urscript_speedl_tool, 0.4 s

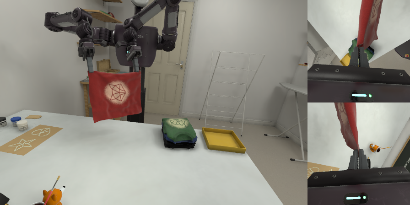R -301 138 782, 25 87 -43, 43 -50 -75, 2. L -88 138 907, 25 87 -43, -44 50 75, 2. Base. Camera 548, 2 34 94, 100 -7 0

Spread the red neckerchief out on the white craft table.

speedl(in_tool([-0.001, -0.003, -0.002, -0.01, 0.00, 0.00]), a=5) # right
rq_move(243) # right
speedl(in_tool([0.001, 0.002, -0.002, 0.01, 0.00, 0.00]), a=5) # left
rq_move(245) # left
set_base([-0.001, -0.001, -0.002])
